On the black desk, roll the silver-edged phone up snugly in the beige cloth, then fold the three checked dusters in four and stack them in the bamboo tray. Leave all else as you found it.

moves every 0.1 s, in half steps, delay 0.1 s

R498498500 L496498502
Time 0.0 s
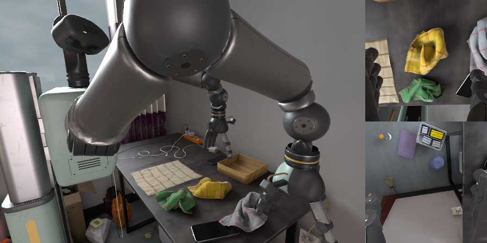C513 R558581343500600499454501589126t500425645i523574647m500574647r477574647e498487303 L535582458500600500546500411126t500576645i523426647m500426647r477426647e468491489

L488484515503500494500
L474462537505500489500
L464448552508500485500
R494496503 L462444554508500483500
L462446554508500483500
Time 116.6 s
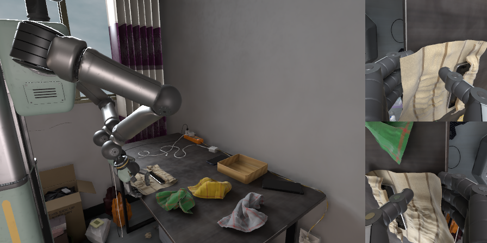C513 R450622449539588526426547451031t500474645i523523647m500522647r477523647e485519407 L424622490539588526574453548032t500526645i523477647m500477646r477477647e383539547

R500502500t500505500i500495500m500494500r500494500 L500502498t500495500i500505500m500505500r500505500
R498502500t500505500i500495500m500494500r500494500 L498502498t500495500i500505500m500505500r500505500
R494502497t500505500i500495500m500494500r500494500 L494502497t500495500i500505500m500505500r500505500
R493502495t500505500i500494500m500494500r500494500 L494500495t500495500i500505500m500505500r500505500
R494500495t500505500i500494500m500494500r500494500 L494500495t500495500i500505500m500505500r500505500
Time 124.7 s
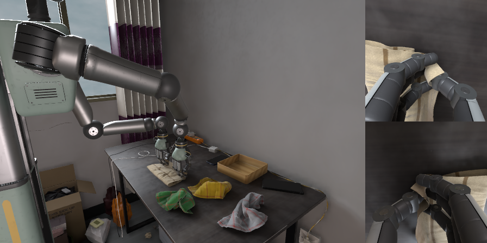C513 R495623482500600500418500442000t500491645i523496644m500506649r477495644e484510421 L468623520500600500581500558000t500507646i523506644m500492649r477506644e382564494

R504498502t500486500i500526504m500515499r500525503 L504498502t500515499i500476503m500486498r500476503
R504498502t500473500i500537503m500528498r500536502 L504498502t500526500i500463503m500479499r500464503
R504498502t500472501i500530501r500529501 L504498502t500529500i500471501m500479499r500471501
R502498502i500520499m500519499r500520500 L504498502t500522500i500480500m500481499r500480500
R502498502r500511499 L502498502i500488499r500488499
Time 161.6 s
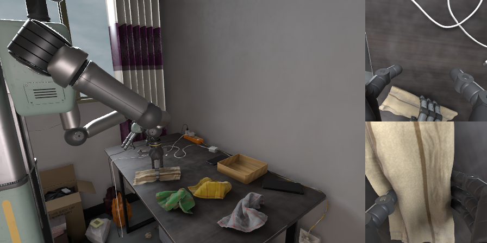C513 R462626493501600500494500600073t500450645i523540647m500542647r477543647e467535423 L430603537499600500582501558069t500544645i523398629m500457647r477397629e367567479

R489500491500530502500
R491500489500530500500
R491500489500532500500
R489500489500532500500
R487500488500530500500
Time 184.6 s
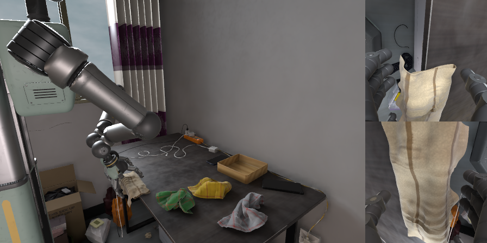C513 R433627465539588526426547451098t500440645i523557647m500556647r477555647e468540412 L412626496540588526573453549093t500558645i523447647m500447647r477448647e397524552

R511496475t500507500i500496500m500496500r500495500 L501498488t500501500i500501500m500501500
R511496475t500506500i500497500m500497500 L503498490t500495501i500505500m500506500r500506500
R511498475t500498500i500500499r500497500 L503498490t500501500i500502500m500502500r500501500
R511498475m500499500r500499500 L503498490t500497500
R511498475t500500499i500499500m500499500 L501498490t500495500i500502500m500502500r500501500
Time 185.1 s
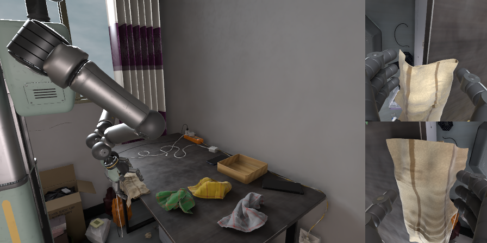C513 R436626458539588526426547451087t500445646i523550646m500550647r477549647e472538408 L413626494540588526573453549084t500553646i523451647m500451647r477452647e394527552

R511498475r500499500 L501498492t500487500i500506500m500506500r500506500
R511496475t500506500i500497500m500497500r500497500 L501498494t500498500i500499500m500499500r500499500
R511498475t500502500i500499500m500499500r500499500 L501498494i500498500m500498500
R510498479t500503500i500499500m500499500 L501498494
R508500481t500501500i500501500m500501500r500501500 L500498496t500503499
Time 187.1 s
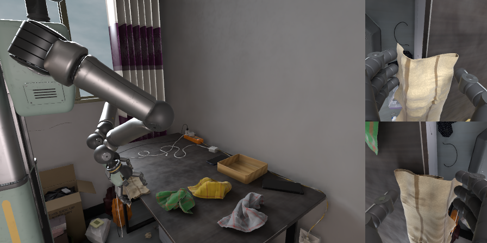C513 R442626451539588526426547451082t500449645i523549647m500549647r477548647e480530406 L415626493539589526574454549081t500551645i523451647m500451647r477451647e391529553

R513498510 L515500508
R515498508e514472518 L515498508
R517500508e512472517 L515498510
R517498512 L517498512
R513496510 L515498510
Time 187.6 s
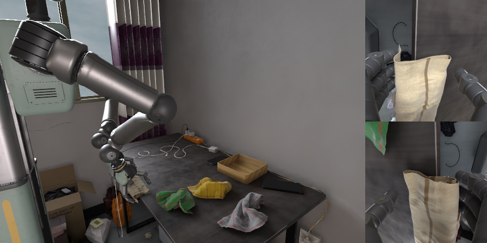C513 R447627454539588526426547451082t500449645i523549647m500549647r477548647e482524409 L419626496539588526574453549081t500551645i523451647m500451647r477451647e391527554

R511494507t500502500i500498500m500499500r500498500 L513494508t500497500i500501500m500501500r500502500
R509492505t500505500i500495500m500495500r500495500 L509492505t500494500i500505500m500505500r500505500
R506490503t500505500 L504490500
R500488500i500495500m500495500r500495500 L500490498i500505500r500505500
R496488498i500495500m500495500r500495500 L496490498i500505500m500505500r500505500
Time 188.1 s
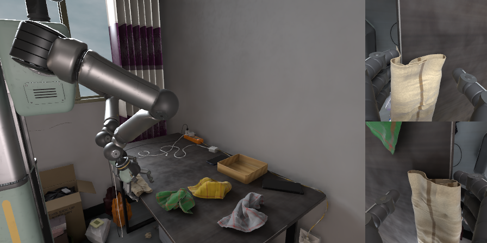C513 R449625456539588526426547451075t500453645i523545647m500545647r477546647e483523409 L422625497539589525574454549074t500546645i523454647m500454647r477454647e388526555

R494490495t500502500i500495500m500495500r500495500 L496490498i500505500m500505500r500505500
R494490495t500502500i500495500m500495500r500495500 L496490498t500498500i500505500m500505500r500505500
R494490495t500503500i500495500m500495500r500495500 L496490496t500495500i500505500m500505500r500505500
R494492495t500504500i500495500m500495500r500495500 L494490495i500505500m500505500r500505500
R494492495t500505500i500495500m500495500r500495500 L494492497t500495500i500505500m500505500r500505500
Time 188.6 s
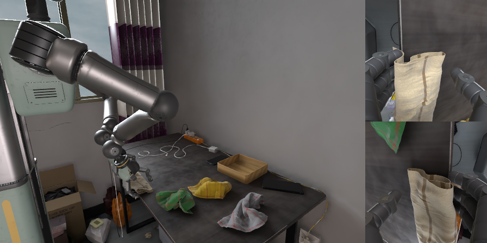C513 R448622455539588526426547451066t500455645i523538647m500539647r477540647e483524407 L421623497539589526574453549065t500543645i523460647m500460647r477459647e385528556

R496492498t500505500i500495500m500495500r500495500 L496492498t500495500i500505500m500505500r500505500
R496494498t500505500i500495500m500495500r500495500 L496494496t500495500i500505500m500505500r500505500
R496494498t500505500i500495500m500495500r500495500 L494494495t500495500i500505500m500505500r500505500
R496494496t500505500i500495500m500495500r500495500 Lt500495500i500505500m500505500r500505500
R496496496t500505500i500495500m500495500r500495500 L496496498t500495500i500505500m500505500r500505500
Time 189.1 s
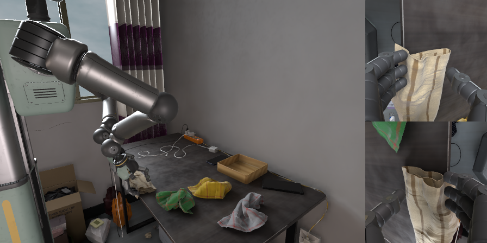C513 R448621454539588526426547451051t500462645i523531647m500531647r477533647e482525407 L420621496539589525574453549051t500536645i523467647m500467647r477466647e383528556

R494498497t500505500i500495500m500495500r500495500 L496498496t500495500i500505500m500505500r500505500
R494500497t500505500i500495500m500494500r500494500 Lt500495500i500505500m500506500r500505500
R494500497t500505500i500495500m500495500r500494500 L496500496t500495500i500506500m500506500r500505500
R494500495t500505500i500495500m500495500r500494500 L494502495t500495500i500506500m500506500r500505500
R493502495t500505500i500495500m500494500r500494500 L493502495t500495500i500505500m500506500r500505500
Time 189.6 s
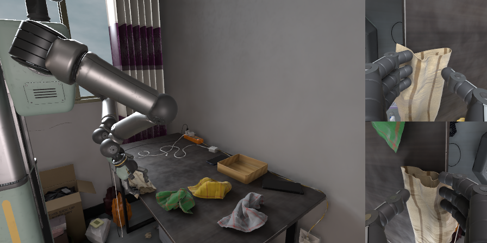C513 R447621454539588526426547451039t500468645i523524647m500525647r477526647e482526406 L419621496539589525574453549038t500530645i523474647m500474647r477472647e383529556

R493502495t500505500i500495500m500494500r500494500 L494502495t500495500i500506500m500506500r500505500
R494502495t500505500i500495500m500494500r500494500 L494502495t500495500i500506500m500506500r500505500
R494500495t500505500i500495500m500494500r500494500 L494502495t500495500i500506500m500506500r500505500
R494500495t500505500i500495500m500494500r500494500 L494502495t500495500i500506500m500506500r500505500
R494502495t500505500i500495500m500494500r500494500 L494502497t500495500i500506500m500506500r500505500
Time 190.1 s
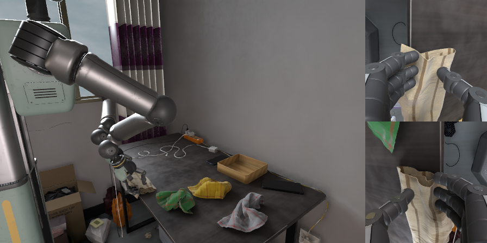C513 R445622453539588526426547451024t500475645i523517647m500517647r477518647e481528406 L418622495539589525574453549023t500524645i523482647m500483647r477479647e385529555

R494502495t500505500i500495500m500494500r500494500 L494502497t500495500i500506500m500506500r500505500
R494500497t500505500i500495500m500494500r500494500 L494502495t500495500i500506500m500506500r500505500
R492500497t500505500i500495500m500494500r500494500 L494502495t500495500i500506500m500506500r500506500
R493502495t500505500i500495500m500494500r500494500 L494502495t500495500i500506500m500506500r500506500
R494502495t500505500i500495500m500494500r500493500 L494500495t500495500i500506499m500506499r500506499
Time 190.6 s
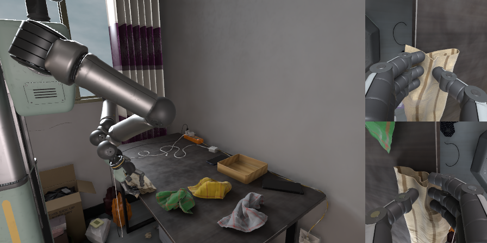C513 R444623452539588526426547451008t500482645i523510647m500507647r477509647e480529406 L416623494539589525574453549007t500516645i523492647m500492647r477487647e387529554

R494502495t500505500i500495500m500494500r500493500 L494502495t500495500i500506499m500507499r500506499
R494502495t500505500i500495500m500494499r500493499 L493502495t500495500i500506500m500506499r500505500
R494500495t500505500i500494500 L494502497t500495500m500506499r500505500
R496500498t500506500i500494500 L496500498t500494500i500503500m500505499r500504500
Rt500507499 Lt500493500r500505500
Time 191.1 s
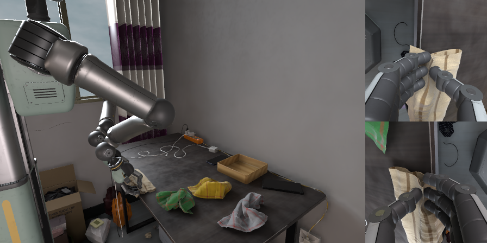C513 R443623451539588526426547451000t500486646i523503647m500504648r477502647e479530406 L415623493539588526574453549000t500513646i523498647m500495648r477494647e388529554

R498498498t500503499i500499500m500497499 Lt500498499m500503499r500505500
Rt500509496i500496498m500492497r500495498 Lt500494497i500502499m500506497r500502499
Rt500514493i500494497m500489495r500493497 Lt500488495i500505498m500510496r500504498
Rt500518491i500492496m500487494r500491496 Lt500482491i500508496m500513494r500507496
Lt500480491i500508497m500514494
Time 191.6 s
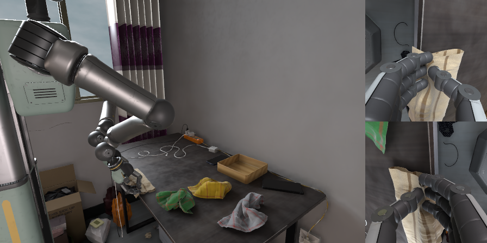C513 R443624451539588526426547451000t500489645i523497645m500505648r477497645e479530406 L415623493539589525574453549000t500511646i523501646m500494649r477498646e388529554

Lr500506497
Rr500498499 Lt500483491
Li500501499
Lt500484492m500517493r500502499
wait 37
R496498498 L496500498
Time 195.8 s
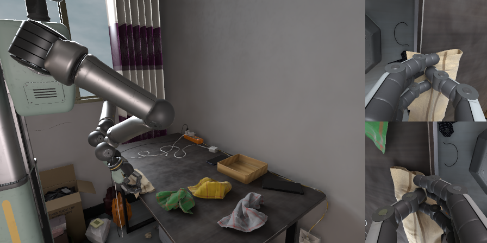C513 R443624451539588526426547451000t500490645i523492643m500506649r477493643e479530406 L415623493539589525574453549000t500508645i523508643m500491649r477503644e388529554

L494500495
R494500495 L493500495
R493500493 L491498493
R491498493 L491498493
R491498495 L491500493
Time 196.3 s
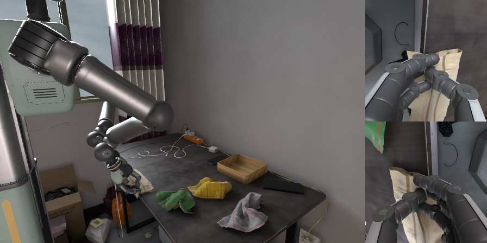C513 R442624450539588526426547451000t500490645i523492643m500506649r477493643e479532405 L414624492539589526574453549000t500508645i523508643m500491649r477503644e388530553

R491498495 L491500493
R493498495 L491500493
R491500493 L491500493
R493500493e501506490 L491500493
R493498495e502508484 L491498495
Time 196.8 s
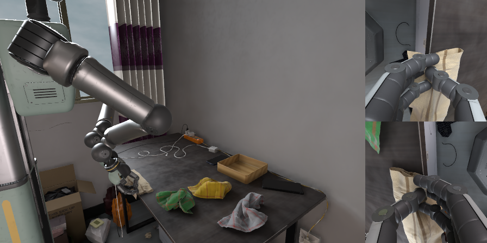C513 R440624449539588526426547451000t500490645i523492643m500506649r477493643e477534403 L412624490539588525574453549000t500507645i523508643m500491649r477503644e388531552

Re500510484 L493498495
hold
R496498498
hold
hold
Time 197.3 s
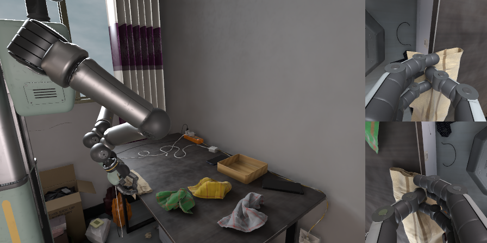C513 R439624449539588526426547451000t500490645i523492643m500506649r477493643e476536400 L411624490539589525574453549000t500507645i523508643m500491649r477503644e388531552

hold
hold
R496496496t500510495i500506502m500491496r500504501e505502493 L500498500502500498500t500490494i500494502m500512495r500496501
R495496493502500498500t500491499i500519504m500510499r500523504e498508482 L500496498502500496500t500510500i500481505m500492499r500480504
R497496494505500494500t500472501i500540505m500527499r500542504e492514479 L500496496505500494500t500529501i500460505m500478498r500466504
R498496496505500493500t500466501i500542503m500533499r500537503e492514481 L500498496505500494500t500532501i500458502m500472498r500464502
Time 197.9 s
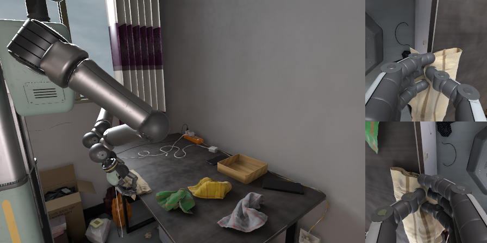C513 R439623448541587527427549452012t500484644i523509647m500514648r477511647e475539397 L411623490541587527573451548011t500514645i523492647m500486648r477487647e390532551

Ri500531500r500524500 L498498500502500496500t500530500m500476499r500475500
Ri500518498m500516498r500516498 L500498500t500518499i500481499m500482499r500483499
R500498502m500507499r500510499e505496494 Lm500490499
Re507496495 L500500500
R500500498 L500500500
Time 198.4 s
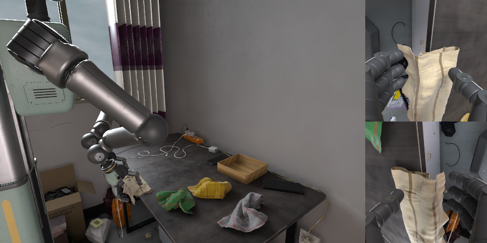C513 R439623448542586528428551452066t500457645i523541646m500541647r477541647e475540394 L411623490542586528572449547067t500543645i523459647m500459647r477459647e392531550

L500502500
R500502500
L500502500
R500502500500500498500 L500502500
L500502498502500498500
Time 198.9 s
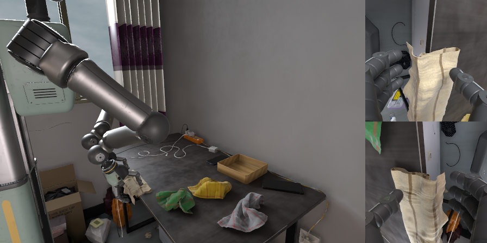C513 R439624448543586528428551453067t500457645i523542646m500541647r477542647e475538396 L412624490543586528572449547068t500544645i523458647m500458647r477459647e393531550

R498502500 L500502498
L500504500500500500500
R500502500500500502500
R500504500 L500502500498500502500
R500502500500500502500 L498504500498500504500
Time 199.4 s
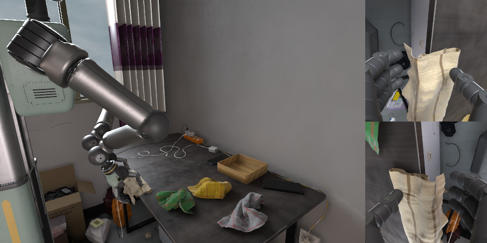C513 R440625449542586528428551452067t500457645i523542646m500541647r477542647e476536399 L412625491542586528572449547068t500544645i523458647m500458647r477459647e394531549

R500502500498500504500 L500504500
R500502500 L500504498500500502500
R500504500498500502500 L502504498498500504500
R500506500498500504500 L500504500498500504500
R500504500497500506500 L500504502498500504500
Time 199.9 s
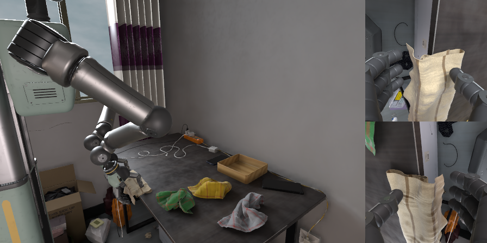C513 R440626449540588526427548452067t500457645i523542646m500541647r477542647e478534402 L412626491540588527573452548068t500544645i523458647m500458647r477459647e392531550

R500506500 L500506500
R498508498 L500508500
R498508498 L498508498
R498508498 L498508498
R498506500 L498508498
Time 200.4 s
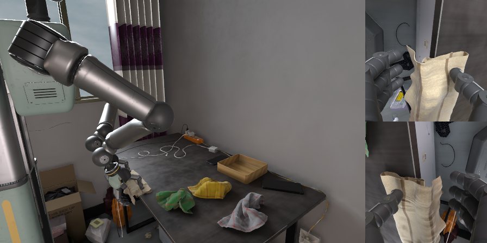C513 R440629449538589526426546451067t500457645i523542646m500541647r477542647e479531405 L412629491539588526574453548068t500544645i523458647m500458647r477459647e394531549

R498506498 L500508498
R500504498
L498500500
hold
hold
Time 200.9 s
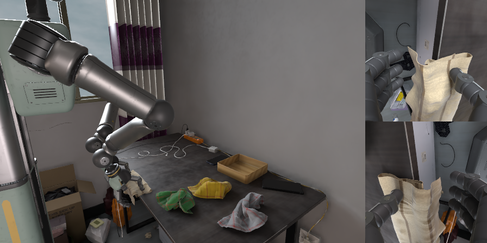C513 R440630449538589526426546451067t500457645i523542646m500541647r477542647e479530406 L412630491539588526574453549068t500544645i523458647m500458647r477459647e395531549

R498500500498500502500 L500500498498500502500
R496502500495500506500 L500500498495500506500
R498502500495500506500 L498500498495500506500
R500500500497500506500 L498502498498500504500
Lt500499500
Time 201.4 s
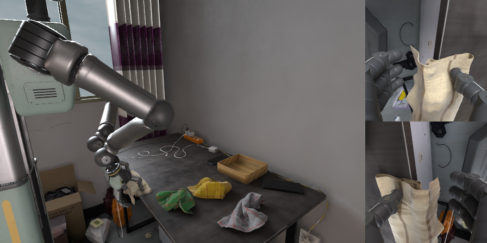C513 R440631449535591523424542450067t500457645i523542646m500541647r477542647e480529406 L412630491536590523575457550069t500545645i523458647m500458647r477459647e393530550

L500500500500500502500
R498500498
Lt500498500
hold
hold
R500500500t500501500 L498502498i500501500m500501500
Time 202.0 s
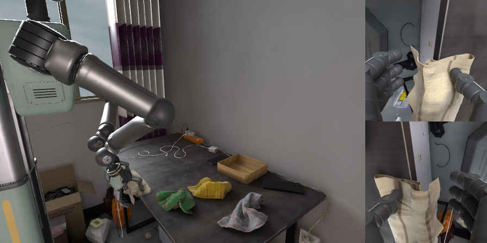C513 R440631449534591523424541450067t500456645i523542646m500541647r477542647e480529406 L412630491535591523576458550068t500544645i523458647m500458647r477459647e391531550

R500502500500500498500t500502500i500498500m500498500r500498500 L500502498498502502500t500498500i500502500m500502500r500502500
R502502500500500496500i500499500m500499500r500499500 L502502498500502500500t500499500i500501500m500501500r500501500
R504500500503500494500t500506499i500497500m500497499r500497499 L504502500502500496500t500494500i500502500m500502500r500503500
R504500500505500494500t500503500m500497500r500497500 L504502502505500494500t500498500r500501500
R504500502505500494500t500505500i500495500m500495500r500495500 L506502503505500494500t500495500i500505500m500505500r500504500
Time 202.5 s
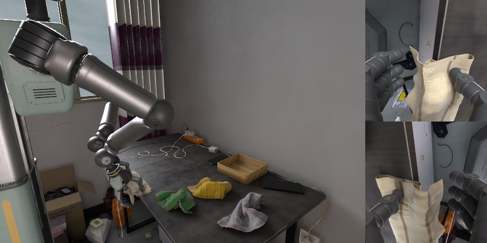C513 R441631449538589525426545451062t500459645i523540646m500539646r477539646e479530407 L413631491538589525575455549065t500542645i523460647m500460647r477460647e395530549

R504500502505500493500t500505500i500495500m500495500r500495500 L504500500505500493500t500495500i500505500m500505500r500505500
R504500502505500491500t500505500i500495500m500495500r500495500 L504500500505500493500t500495500i500505500m500505500r500505500
R504498502505500493500t500505500i500495500m500495500r500495500 L504500502505500493500t500495500i500505500m500505500r500505500
R504498502505500493500t500505500i500495500m500495500r500495500 L504500502505500493500t500494500i500505500m500505500r500505500
R504498502505500491500t500505500i500495500m500495500r500495500 L506500503505500491500i500505500m500505500r500505500
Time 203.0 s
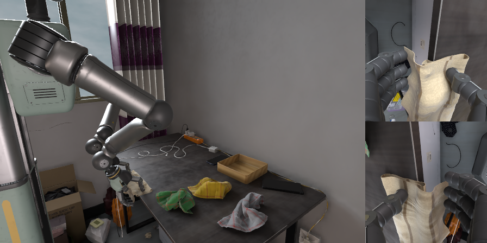C513 R442631450544585529429553453049t500465645i523533646m500532647r477532647e478531408 L415631492544585528571448547053t500537645i523467647m500466647r477467647e401529545

R504500500505500491500t500505500i500495500m500495500r500495500 L504498502507500491500t500494500i500506500m500505500r500505500
R502498500507500493500t500505500i500495500m500495500r500495500 L504498500507500493500i500506500m500505500r500506500
R502496502505500493500t500505500i500495500m500495500r500495500 L502498500505500494500t500494501i500506500m500505500r500506500
R504496502t500505500i500495500m500495500r500495500 L504496502t500492500i500506500m500505500r500506500
R504496502500500500500t500505500i500495500m500495500r500495500 L504496502500500500500t500494500i500506500m500505500r500506500
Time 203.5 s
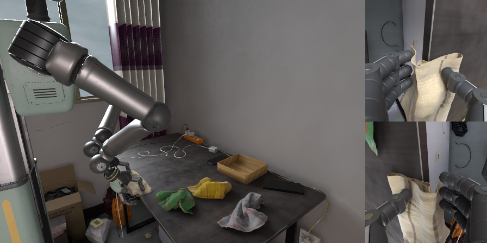C513 R444630451550581532433559455036t500472645i523526646m500525647r477525647e476532409 L416630493549581532568441544039t500530645i523475647m500473647r477475647e404530542

R504494502495500507500t500505500i500495500m500495500r500495500 L504494502495500507500t500494500i500506500m500505500r500506500
R502492502490500515500t500505500i500495500m500495500r500495500 L502494500490500515500t500495500i500506500m500505500r500506500
R502492500488500521500t500505500i500495500m500496500r500495500 L502492500488500521500t500495500m500505500
R502492500485500522500t500505500i500495500m500496500 L502492500485500522500t500494500m500505500
R502492502485500522500t500505500 L504492500483500522500t500495498i500503499m500502499r500505498
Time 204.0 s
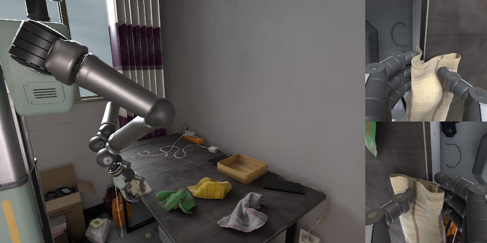C513 R444629452538589524426545450024t500477645i523519646m500519647r477519647e481528406 L417629493537590525575456549027t500524645i523482647m500480647r477479648e391530552

R502492500485500522500t500506498i500498499m500497499r500497499e519472496 L504492500483502522500t500489496i500506498m500505498r500509497e431518518
R502492500485500524500t500512496i500495498m500494498r500493498 L504492502485502522500t500484494i500510497m500508497r500512496e459514505
R502494500485500524500t500516493i500492497m500492497r500491497 L504492502487500523500t500485494e480512500
R502498500490500515500t500514495 L502496502492498513500t500489496
Ri500496499m500495499r500494498 L502498502i500507498m500504499r500507498
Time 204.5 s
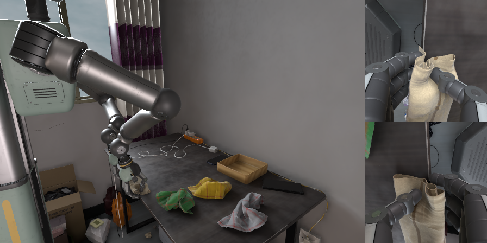C513 R445627452519597513419523446006t500489641i523511644m500513645r477513645e485521405 L417627493519597512582477553008t500512641i523487646m500486645r477486645e379533554

Rt500504499r500496499 L502498502500500500500t500496500i500506499r500506499
R500500498t500501501i500500501m500497500r500497500 Lt500498501i500504499m500503500r500505499
Rt500498501i500501501m500498500r500498500 Lt500500501m500502500r500504499
Rt500497502i500502501m500499500r500499500 Lt500501502i500503500m500501501r500504500
Rt500496502i500502501r500499500 Lt500503502m500500501r500503500
Rt500496502m500500501 Lt500503502i500502500
Rt500496502i500502501r500500501 Lt500503501
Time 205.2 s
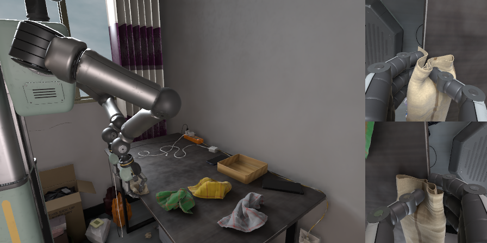C513 R444627452519597512419523446007t500488642i523512645m500513646r477513646e485521405 L417627493519597512582478553008t500513643i523488646m500487646r477486647e379533554

Rt500496502 Lt500503501
Rt500496502
Lt500502501r500502500
hold
R498500498t500503500i500497500m500497499r500496499 L502500498t500496499i500505499m500503499r500505498
Rt500509496i500494498m500493497r500493497 L500500498t500490496i500508497m500507498r500509497
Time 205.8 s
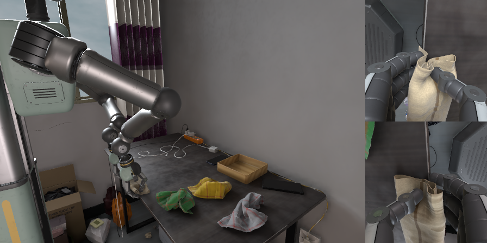C513 R445627452519597512419523446009t500487643i523513646m500513647r477514647e485521405 L417627494519597512582478553010t500515644i523488647m500486646r477486647e379533554

R496498498t500515494i500491497m500490496r500490496 L500498498t500485493i500511496m500509497r500512495
R496496498i500492497r500490496 L500494498t500486494i500511496m500508497
R498492498 L500492498m500507497
R500492500t500509496m500490497 L500494500r500508497
R500492500t500509496i500498500r500496499 L500494498t500490495i500505498m500508497
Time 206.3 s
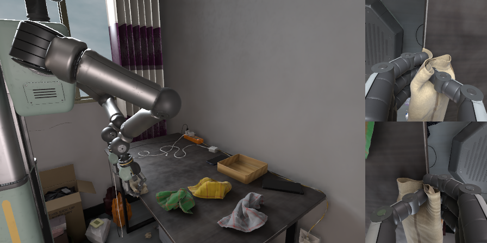C513 R444626452519597512419523446001t500494641i523504643m500512646r477505644e485521405 L417626493519597512582477553001t500508641i523496644m500490645r477493644e379533554

R500492500 L500492500t500490496
R500492500t500510496i500498500m500489496 L500492500i500503499r500506498
R500494500t500510495m500488496r500495499 L500494500
R500496500 L502496498t500490495
R500496500t500511495i500499500 L502496498t500489495i500503499m500509497r500506498
